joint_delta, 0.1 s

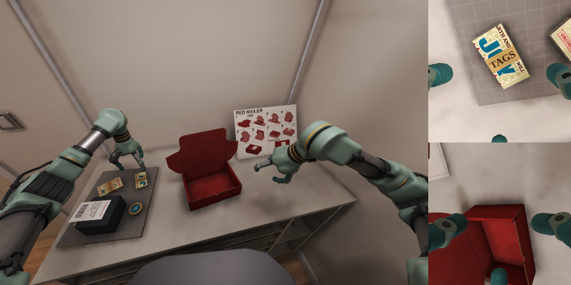R joints 61 58 -47 133 108 -114 -50, 460 -244 220, 43 17 -89, -82 49 -30, 69, tips 0 -42 146, 36 21 147, -37 21 147. L joints 70 33 -51 65 111 -133 2, 613 323 138, 0 0 -100, -37 93 0, 98, tips 0 57 147, 49 -29 147, -49 -29 147. Torso joints 435. Base. Camera 113 -8 634, 79 -7 -62, -9 -100 0

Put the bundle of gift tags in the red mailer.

R500499500499500500500501t500500500i500500500m500501500 L453488517489429558450501t500500500i500500500m500500500 B500500500
